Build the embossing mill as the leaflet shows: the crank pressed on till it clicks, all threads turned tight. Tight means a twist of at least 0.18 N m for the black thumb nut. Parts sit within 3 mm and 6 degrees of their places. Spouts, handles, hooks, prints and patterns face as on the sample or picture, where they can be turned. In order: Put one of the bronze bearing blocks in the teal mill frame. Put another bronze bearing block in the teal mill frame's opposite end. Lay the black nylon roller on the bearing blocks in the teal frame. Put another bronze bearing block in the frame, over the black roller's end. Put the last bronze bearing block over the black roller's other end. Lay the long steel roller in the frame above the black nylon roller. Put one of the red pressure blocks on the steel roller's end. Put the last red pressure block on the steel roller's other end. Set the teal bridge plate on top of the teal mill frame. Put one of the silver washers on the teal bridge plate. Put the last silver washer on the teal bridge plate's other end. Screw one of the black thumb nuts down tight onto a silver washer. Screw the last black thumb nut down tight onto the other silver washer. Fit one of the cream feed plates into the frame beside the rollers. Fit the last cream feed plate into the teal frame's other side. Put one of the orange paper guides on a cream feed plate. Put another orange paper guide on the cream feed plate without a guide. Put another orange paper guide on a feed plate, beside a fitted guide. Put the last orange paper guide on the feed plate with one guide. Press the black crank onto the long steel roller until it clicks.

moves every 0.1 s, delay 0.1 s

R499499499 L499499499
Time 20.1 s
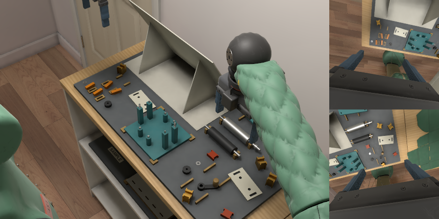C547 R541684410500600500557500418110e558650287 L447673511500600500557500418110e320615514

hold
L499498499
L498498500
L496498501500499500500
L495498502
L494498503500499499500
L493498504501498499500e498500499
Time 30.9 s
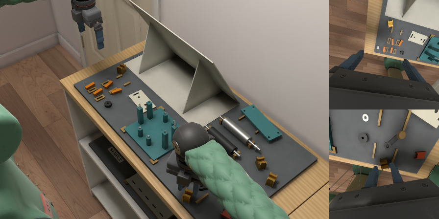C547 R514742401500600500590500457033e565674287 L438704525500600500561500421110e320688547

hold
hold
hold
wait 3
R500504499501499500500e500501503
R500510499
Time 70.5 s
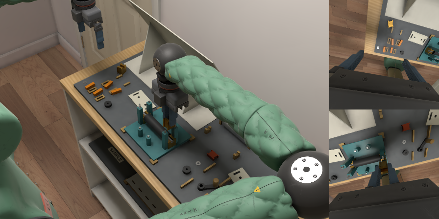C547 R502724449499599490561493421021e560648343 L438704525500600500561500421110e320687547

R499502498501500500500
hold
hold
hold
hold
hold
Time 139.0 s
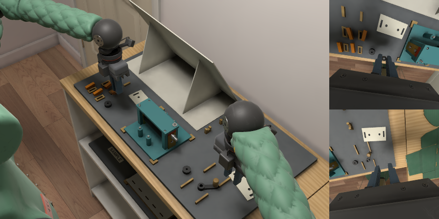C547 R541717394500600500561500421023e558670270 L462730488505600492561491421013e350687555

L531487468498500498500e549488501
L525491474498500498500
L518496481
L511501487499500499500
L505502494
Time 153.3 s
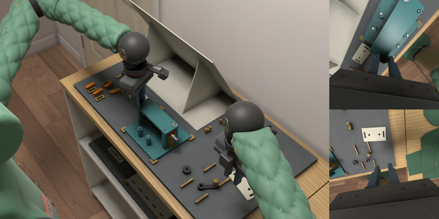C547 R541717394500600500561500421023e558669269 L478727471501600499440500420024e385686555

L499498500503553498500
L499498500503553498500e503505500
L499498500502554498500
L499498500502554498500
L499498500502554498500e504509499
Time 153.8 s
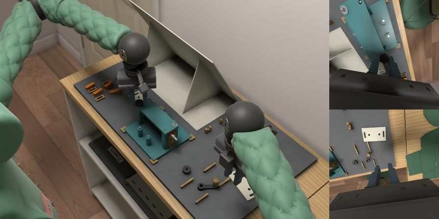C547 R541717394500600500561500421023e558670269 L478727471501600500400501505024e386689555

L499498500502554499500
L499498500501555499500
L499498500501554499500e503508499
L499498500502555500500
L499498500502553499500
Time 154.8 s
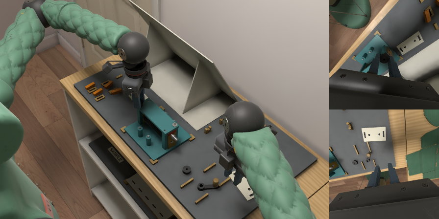C547 R541717394500600500561500421023e558670270 L478727471502600499540501592024e387698556

hold
hold
L499498500502500499510
L499498500502500499508
hold
hold
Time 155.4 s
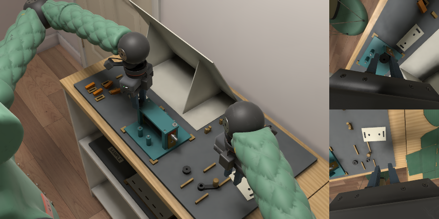C547 R541717394500600500561500421023e558670269 L478727471502600499550500586032e388698556

L499499500501488499500e500496500
L499499500500467500500
L499498500499451500500
L499499500499445500500e500495500
L499499500499445499500
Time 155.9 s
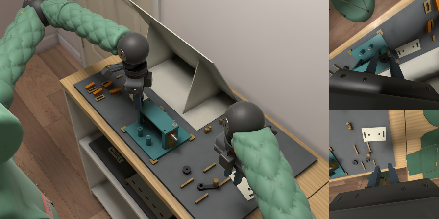C547 R541717394500600500561500421023e558670270 L478727471502600500503499600032e388696555

L499499500499443499500
L499498500498443499500e500496499
L499499500498445500500
L499499500499444500500e500494500
L499499499499444500500
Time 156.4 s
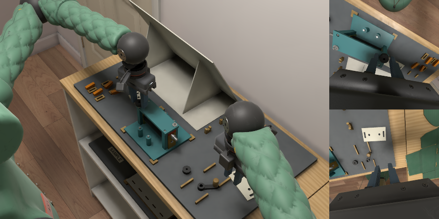C547 R541717394500600500561500421023e558669270 L478727471502600500416502554032e386692555

L499498499499445500500
L499498500498444500500e500494499
L499499500499443499500
L499498500499444499500
L499499500499445500500e500494500
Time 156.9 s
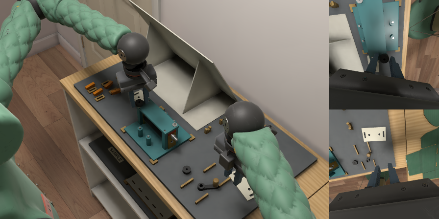C547 R541717394500600500561500421023e558670270 L479727471503600501409503458032e385688555

L499499500498445500500
L499499500499444500500
L498499500499443499500e501494498
L499498500499444499500
L499498500498444499500
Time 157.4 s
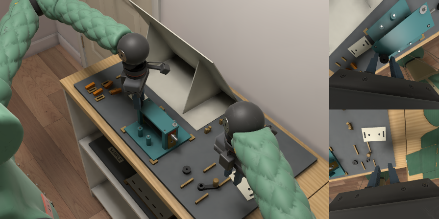C547 R541717394500600500561500421023e558670270 L478727471502600501487501401032e385684555

L499498499498444500500e501494499
L499499499498445500500
L499499499499444500500
L499499500499444500500e501494499
L499499500499445499500
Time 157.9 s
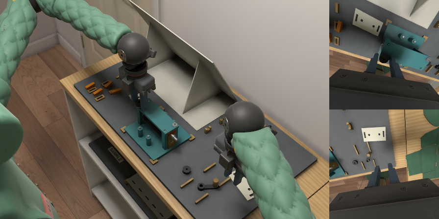C547 R541717394500600500561500421023e558670270 L479727471502600501577499437032e384681554

L498499500499445499500
L498498500498443499500e500494498
L499498500498444500500
L499499500499456500500
L499499499500479500500
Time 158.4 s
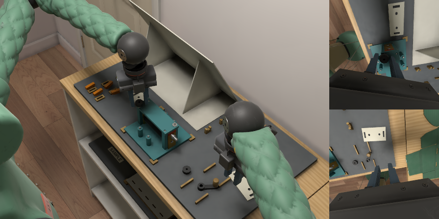C547 R541717394500600500561500421023e558670270 L478727471502600500595498530032e383676554

hold
hold
L499499500
L499499500500500500468
hold
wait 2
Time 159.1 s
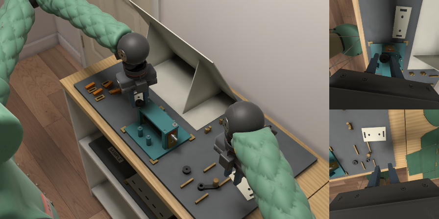C547 R541717394500600500561500421023e558670270 L478727471502600501592498540024e383676554

hold
hold
L499499500500512499500e500501500
L499499500501534499500
L499499500501550500500
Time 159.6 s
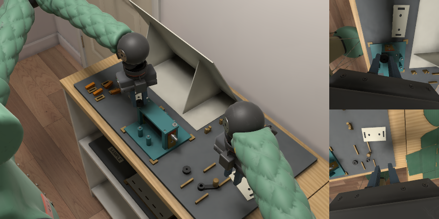C547 R541717394500600500561500421023e558670270 L478727471502600501596498528023e383675554

L499499500501555500500e503510502
L499499500502556500500
L499499500502555499500
L499499500502556499500e505508500
L499499500503556499500
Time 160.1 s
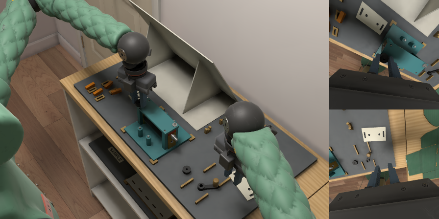C547 R541717394500600500561500421023e558670270 L478727471502600499576498435023e383680554

L499499500503556499500
L499499500503555499500
L499499500503556499500e505507500
L499499500503556499500
L499499500503557499500
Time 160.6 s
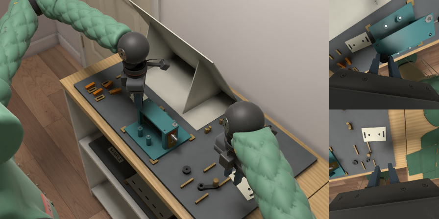C547 R541717394500600500561500421023e558670270 L478727471502600499475499403023e384685555

L499498500503556499500e506508500
L499498500503556499500
L499498500503557498500
L499498500503557498500e504507500
L499498500503557498500
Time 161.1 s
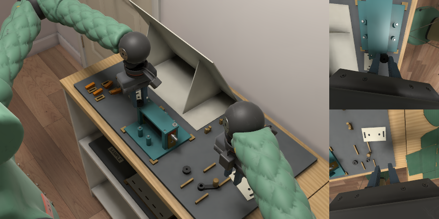C547 R541717394500600500561500421023e558670270 L478727471500600499408500461023e385688555

L499498500503557497500
L499498500502555497500e502508500
L499498500502555498500
L499498500501556498500
L499498500501557498500e501508500
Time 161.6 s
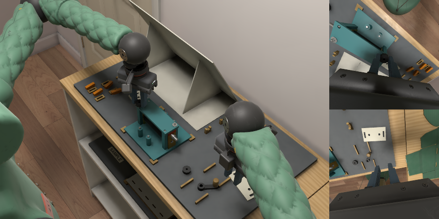C547 R541717394500600500561500421023e558669269 L478727471501600500424501565023e387692555

L499498500501557498500
L499498500502557498500
L499498500502555498500
L499498500502555499500e503506500
L499498500502556499500
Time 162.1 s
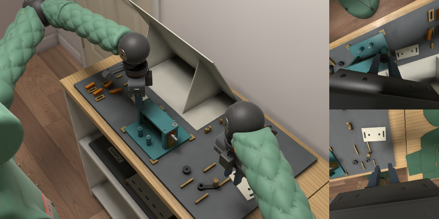C547 R541717394500600500561500421023e558670269 L478727471501600500516500599023e388696555

L499498500502545499500
L499498500502522499500
hold
hold
L499498500502500498510
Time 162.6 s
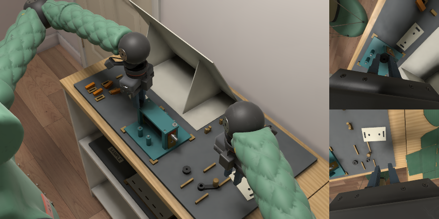C547 R541717394500600500561500421023e558670270 L478727471501600499554500584023e388698555

L499498500502500498509
L499499500
L499499500501500499500
L499499500500496500500
L499499500500478500500
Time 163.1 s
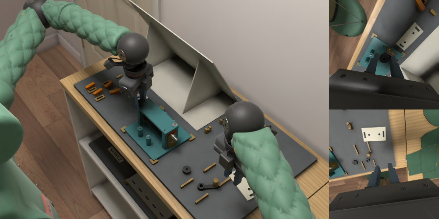C547 R541717394500600500561500421023e558670270 L478727471502600500552499585032e388697555

L499499500499458500500e499494500
L499499500499447499500
L499498500499444499500
L499499500499443500500
L499499500499445500500e499495501
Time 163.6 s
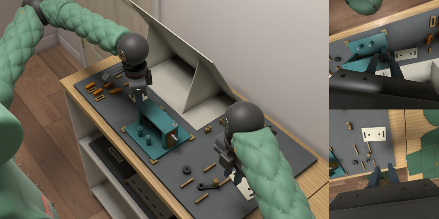C547 R541717394500600500561500421023e558670270 L478727471503600500476500597032e387695555

L499499500499444500500
L499498500499444499500
L499499500499443500500e500495500
L499499500498444500500
L499498499498445500500
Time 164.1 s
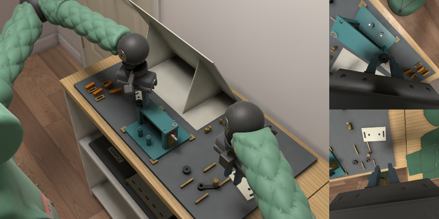C547 R541717394500600500561500421023e558670270 L478727471502600501405502531032e386691555

L499498499499444499500e500495500
L499499500499444500500
L498499500499445500500e500492499
L499499500499445500500
L499498500499444499500
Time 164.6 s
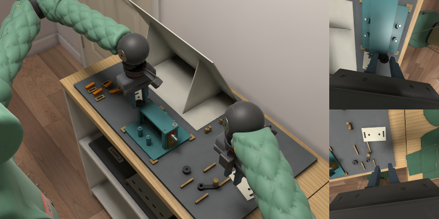C547 R541717394500600500561500421023e558670270 L478727471502600501430502429032e385686555

L499499500498444499500e499495499
L499499500498443500500
L499498500499444500500
L499498499499444500500e502494499
L499498499499443499500
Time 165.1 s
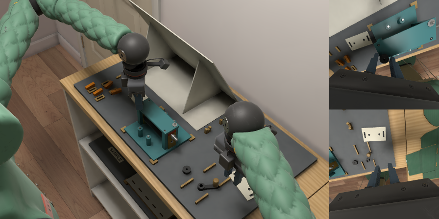C547 R541717394500600500561500421023e558670270 L478727471502600501513500401032e384684555

L499499500499444499500
L499499500498444500500e500494499
L499499500498445500500
L498499500499444500500
L498499499499444499500e500494499
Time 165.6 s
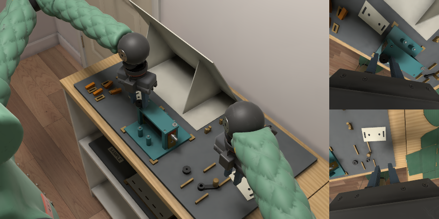C547 R541717394500600500561500421023e558670270 L478727471502600500591498458032e383679554

L499498499499444499500
L499498500499448500500
L499499500499467500500
L499499500499487499500
hold
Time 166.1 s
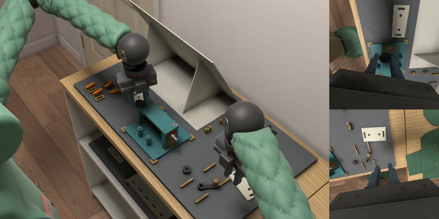C547 R541717394500600500561500421023e558670270 L478727471502600500593498536032e383676554

L499499500500500500500
L499499499500500500468
hold
L499498500
hold
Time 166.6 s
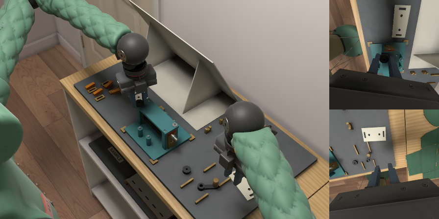C547 R541717394500600500561500421023e558670270 L478727471503600500593498537024e383677554

L499498500501504500500
L499498500501523500500e503502500
L499498500501543500500
L499498500502554500500
L499498500502556500500e505508501
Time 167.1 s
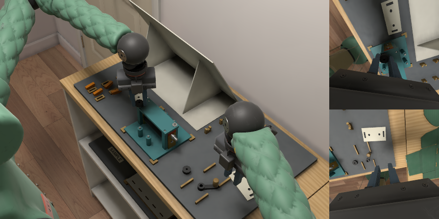C547 R541717394500600500561500421023e558670270 L478727471502600500600498496024e383678554

L499498500502555500500
L499498500502555500500
L499498500502555499500e505509500
L499498500502556499500
L499498500503556499500e505507500
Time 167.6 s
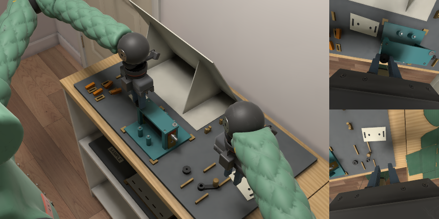C547 R541717394500600500561500421023e558670270 L478727471502600499541499409024e384683555

L499498500503556499500
L499498500502556500500
L499498500503556500500e506507500
L499498500503557500500
L499498500503555499500
